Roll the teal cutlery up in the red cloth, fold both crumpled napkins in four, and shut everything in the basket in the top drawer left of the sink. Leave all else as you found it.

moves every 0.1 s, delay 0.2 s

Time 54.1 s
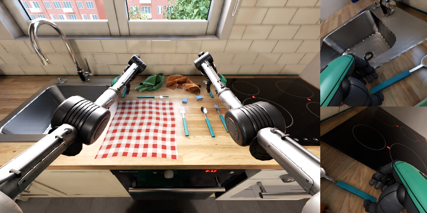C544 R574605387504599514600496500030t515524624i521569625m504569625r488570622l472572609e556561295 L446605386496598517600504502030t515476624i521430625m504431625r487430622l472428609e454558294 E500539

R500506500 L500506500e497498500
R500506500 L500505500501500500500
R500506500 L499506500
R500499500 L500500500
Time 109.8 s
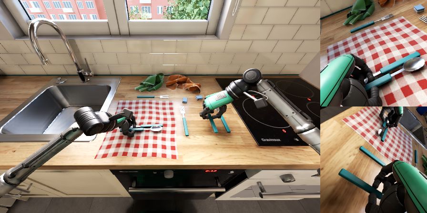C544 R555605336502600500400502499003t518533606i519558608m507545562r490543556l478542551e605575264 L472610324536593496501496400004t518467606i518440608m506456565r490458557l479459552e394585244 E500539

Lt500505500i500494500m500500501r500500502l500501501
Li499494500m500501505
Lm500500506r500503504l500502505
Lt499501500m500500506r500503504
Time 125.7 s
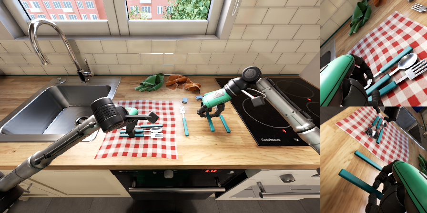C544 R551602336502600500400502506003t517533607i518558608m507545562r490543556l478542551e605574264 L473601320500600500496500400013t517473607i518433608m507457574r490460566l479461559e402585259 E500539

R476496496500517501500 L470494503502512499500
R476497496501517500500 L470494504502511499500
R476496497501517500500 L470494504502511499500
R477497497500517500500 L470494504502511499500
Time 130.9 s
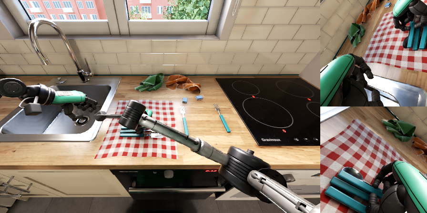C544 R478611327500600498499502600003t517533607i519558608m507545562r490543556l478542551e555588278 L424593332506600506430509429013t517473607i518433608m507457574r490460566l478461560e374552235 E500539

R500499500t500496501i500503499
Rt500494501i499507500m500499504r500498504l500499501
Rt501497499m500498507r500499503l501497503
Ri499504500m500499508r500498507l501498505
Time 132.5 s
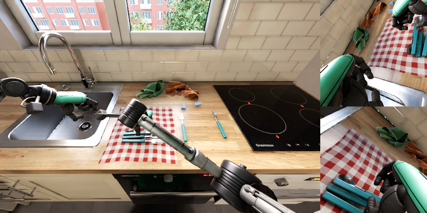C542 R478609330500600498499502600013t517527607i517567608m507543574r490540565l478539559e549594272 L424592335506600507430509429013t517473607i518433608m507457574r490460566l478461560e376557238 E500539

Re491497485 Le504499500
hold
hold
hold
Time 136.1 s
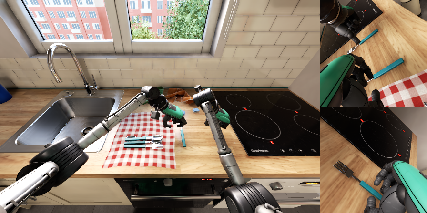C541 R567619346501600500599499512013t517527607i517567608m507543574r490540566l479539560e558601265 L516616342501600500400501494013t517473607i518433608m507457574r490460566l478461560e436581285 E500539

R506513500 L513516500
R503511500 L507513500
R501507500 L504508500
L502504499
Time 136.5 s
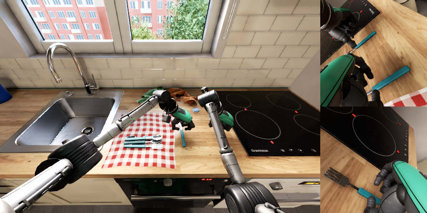C541 R573624346500600500600500501013t517527607i517567608m507543574r490540566l479539560e558601265 L527623342500600500400500499013t517473607i518433608m507457574r490460566l478461560e445581286 E500539

R500501500
hold
hold
hold
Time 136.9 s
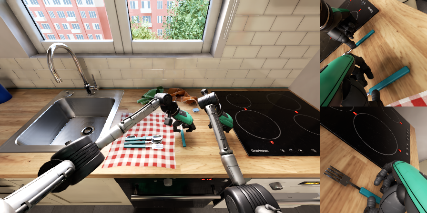C541 R573626346500600500600500501013t517527607i517567608m507543574r490540566l479539560e558601264 L528625342500600500400500499013t517473607i518433608m507457574r490460566l478461560e446581285 E500539

L500500500
L500501500
L500503500
L500504500
L500505500500500501500
L500506500
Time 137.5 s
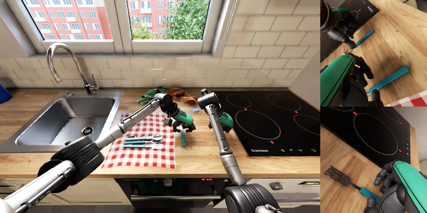C541 R573626346500600500600500501013t517527607i517567608m507543574r490540566l479539560e558601264 L528626342500600500400500499013t517473607i518433608m507457574r490460566l478461560e446581285 E500539

L500506500
L499506500
L499506500
L499506500
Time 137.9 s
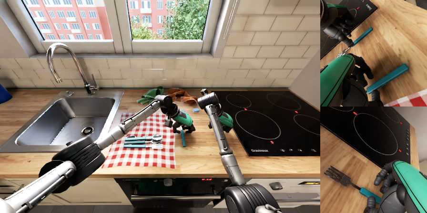C541 R573626346500600500600500501013t517527607i517567608m507543574r490540566l479539560e558601264 L528628343499600500400499499013t517473607i518433608m507457574r490460566l478461560e447582285 E500539

L500506499500501501500
L500506499
L500499500500500500500
Li499498501
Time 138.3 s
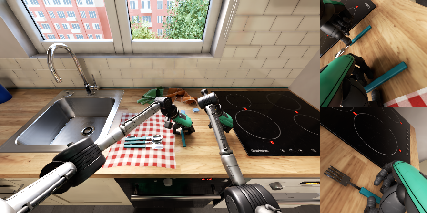C541 R573626346500600500600500501013t517527607i517567608m507543574r490540566l479539560e558601264 L528630343499600500400499499013t517473607i518434607m507457574r490460566l478461560e447582285 E500539

hold
hold
hold
Li500500501
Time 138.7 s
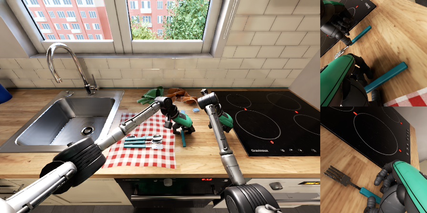C541 R573626346500600500600500501013t517527607i517567608m507543574r490540566l479539560e558601264 L528630343499600500400499499013t517473606i517433607m507457574r490460566l478461560e447582285 E500539

L499500499500500501500
R500501500
R500502500
R500503500
R500504500
R500505499
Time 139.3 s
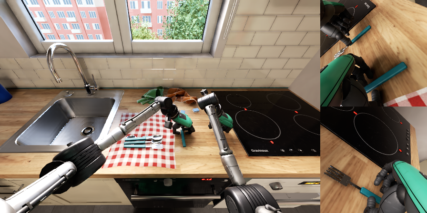C541 R573626346500600500600500501013t517527607i517567608m507543574r490540566l479539560e558601264 L528630342499600500400499499013t517473606i517433608m507457574r490460566l478461560e447582285 E500539

R500505499500500501500
R500505499
R500506500 Li500501500
R500506500
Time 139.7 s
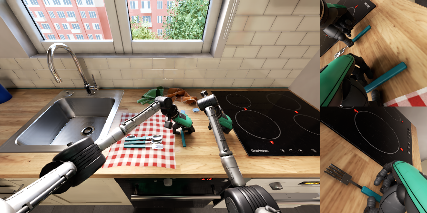C541 R573628346499600500600501501013t517527607i517567608m507543574r490540566l479539560e558601264 L528630342499600500400499499013t517473606i517433608m507457574r490460566l478461560e447582285 E500539

R500506500
R500505500 L500500500
R499505499
R499505499500500501500
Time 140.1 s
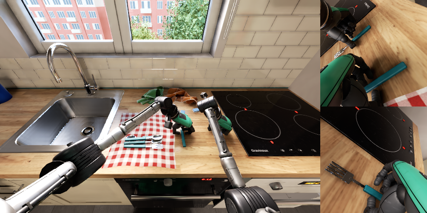C541 R573630346499600500600501501013t517527607i517567608m507543574r490540566l479539560e557602263 L528630342498600500400498499013t517473606i517433608m507457574r490460566l478461560e447582285 E500539

R500506500
R500499500500500500500 Li500499500
hold
Ri500501501
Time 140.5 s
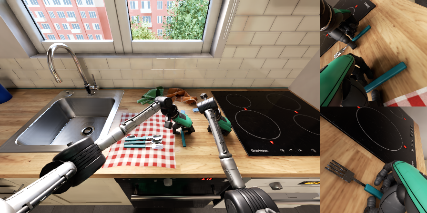C541 R574632346499600501600501501013t517527606i517566607m507543574r490540566l479539560e557602263 L528630343498600500400498499013t517473606i517434608m507457574r490460566l478461560e447582285 E500539

hold
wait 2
Rt500505500i500495500 Lt500495500i500504500
R500500500499500501500 Li500505500
Ri501495500
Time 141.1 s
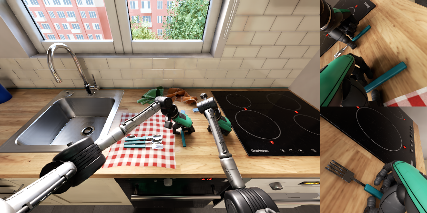C541 R573632346499600501600501501013t518527606i517567608m507543574r490540566l479539560e557602262 L528630342498600500400498499013t517473606i517433608m507457574r490460566l478461560e447582285 E500539

Rt500502500i501495500 Lt500498500i500505500
Ri501495500 Li500505500
Rt500502500i500495500 Lt500499500
Rt500499500i500499500 Lt500497500i500505500
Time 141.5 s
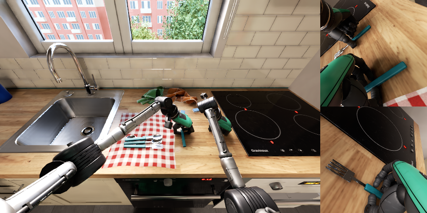C541 R573632346498600500600502501005t518532606i518561608m507543574r490540566l479539560e557602263 L528630342498600500400498499006t517468607i518438608m507457574r490460566l478461560e447582285 E500539

Rt500501499i500498499r500500499l500500499 Lt500500499i500501499
R500501500t501504497i501496497m500500497r500500497l500500497 L500501500t501497498i501503498m500500498r500499498l500499498
Rt501506497i501495497 Lt501495497i501505497m500500497r500500497l501500497
Rm500500497r500500497l501500497 Lm500500497r500500497l501499497
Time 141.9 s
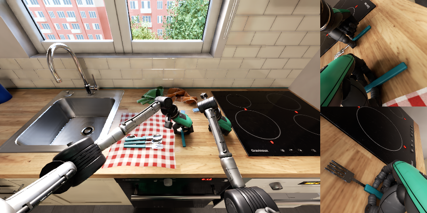C541 R573632346498600500600502501004t517532606i518558608m507543574r490540566l479539559e557602263 L528630342498600500400498499004t517468607i518441608m507457574r490460566l478461560e447582285 E500539

Rt500505498i501494497m500500497r500500497l501501497 L500501500t500494498i501506498m500500497r500500497l501499497
Rm500500497r500500497 Lm500500497r500500497
R500501500i501493497m500500497r500500497l500500498 Lm500500497r500500497l500500498
Rm500500497r500500497l500500498 Li501506497m500500497r500500497l500500498
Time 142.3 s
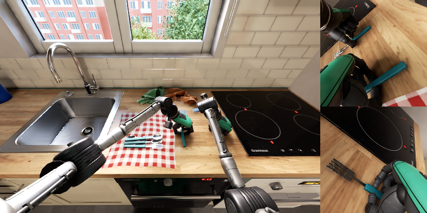C541 R573632346498600500600502501002t518533606i518558608m507543569r490540561l479540555e557602263 L528630343499600500400499499002t518467606i518442608m507457570r490460562l479460556e447582285 E500539

hold
Rm500500497r500501498l500501498 Lm500500497r500499497l500499498
hold
Lm500500497l500499498
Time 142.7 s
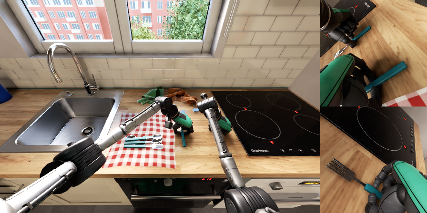C541 R573632346498600500600502501002t518533606i518558608m507543566r490540559l479540553e557602263 L528630343499600500400499499002t518467606i518442608m507457567r490460559l479460554e447582285 E500539

Rm500501498r499501499l500501499 Lm500499498r499499499
hold
R500500500
R500501500m500501500r500501499 Lm500499499r500498499
hold
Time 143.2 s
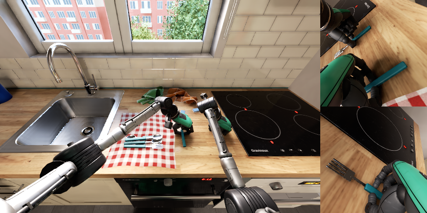C541 R573632346498600500600502501003t518533606i518558608m507544563r490542557l478541551e557602263 L528630343499600500400499499003t518467606i518442608m507456563r490458556l478458551e447582285 E500539

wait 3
R500500500
hold
hold
R500499500t499506497 L499499500t500493497i501507497
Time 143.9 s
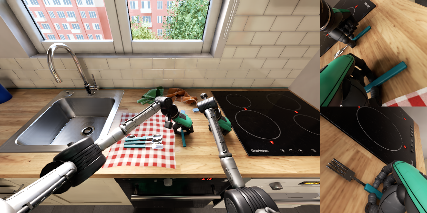C541 R573632346498600500600502501003t518533606i518558608m507545563r490542556l478542551e557602263 L528630343499600500400499499003t518467606i518442608m507455563r490457556l478458551e447582285 E500539

R500497500i502492496 L499497500
R500494500 L500494500i502508496
R500491500 L500491500
R500490500t501506497 L500490500
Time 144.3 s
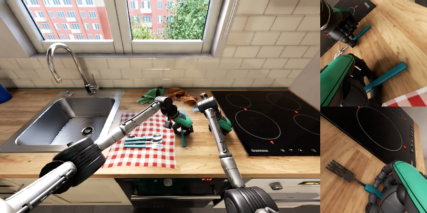C541 R573631346498600500600502501003t517534606i518558608m507545563r490542556l478542551e557602263 L528629342498600500400498499003t517467606i518442608m507455563r490457556l478458551e447582285 E500539

R500490500 L500490500
R500490500 L500490500
R500490500 L500490500
R500492500 L500492500
